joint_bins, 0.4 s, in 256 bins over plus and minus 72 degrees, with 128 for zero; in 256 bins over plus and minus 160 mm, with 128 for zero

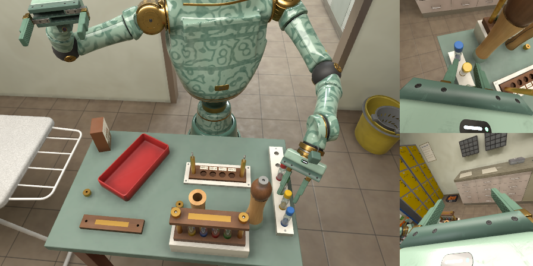R joints 17 74 44 129 -138 87 4, 415 -445 510, 99 -1 -13, -1 -100 -2, 110. L joints 63 20 -53 67 -135 64 -30, 669 78 99, 50 -50 -71, -71 -71 0, 36. Torso joints 402. Base. Camera 1015 -212 808, -66 9 -75, 16 99 -3

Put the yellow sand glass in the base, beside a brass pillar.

128 128 128 128 128 128 128 255 128 128 128 128 128 128 128 35 128 128 128 128
